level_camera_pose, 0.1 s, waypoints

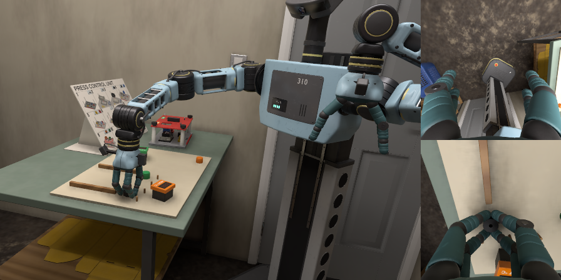R -205 412 803, 0 100 0, 27 0 96, 0, tips 19 -8 131, 19 8 131, -19 6 132, -19 -8 131. L 298 146 596, 0 100 0, -90 0 43, 112, tips 19 66 131, 19 -66 131, -19 -66 131, -19 66 131. Base. Camera 1237, 3 28 96, 100 -9 0
R449603451500600500527500596000t500500500i500500500m500500500r500500500 L575537399500600500410500543112t500500500i500500500m500500500r500500500 B500500500

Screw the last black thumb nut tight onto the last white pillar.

Rt500511495i500484492m500484492r500517492 B499499500
